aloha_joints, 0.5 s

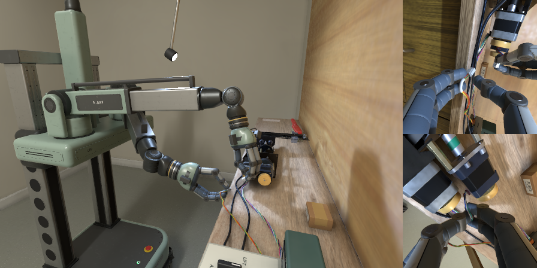R joints -1 93 222 -13 -77 37, 759 -213 918, 28 -22 -93, 77 -53 35, 0, tips 0 -2 144, 12 1 146, -12 2 145. L joints -46 74 182 -83 -46 -78, 684 -239 871, 96 4 -28, 28 9 96, 9, tips 0 13 145, 12 -13 146, -12 -13 146. Torso joints 599. Camera 813 -854 1224, -30 92 -27, 95 31 0
[-0.807, 1.287, 0.182, -1.447, -0.810, -1.362, 0.07, 0.000, 0.013, 0.145, 0.012, -0.013, 0.146, -0.012, -0.013, 0.146, -0.018, 1.629, 0.222, -0.235, -1.350, 0.639, 0.00, 0.000, -0.002, 0.144, 0.012, 0.001, 0.146, -0.012, 0.002, 0.145, 0.599]

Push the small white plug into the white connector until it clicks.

[-0.847, 1.221, 0.207, -1.693, -0.984, -1.090, 0.07, 0.000, 0.013, 0.145, 0.012, -0.013, 0.146, -0.012, -0.012, 0.146, -0.018, 1.629, 0.222, -0.235, -1.350, 0.639, 0.00, 0.000, 0.005, 0.141, 0.012, -0.007, 0.142, -0.012, -0.005, 0.142, 0.599]
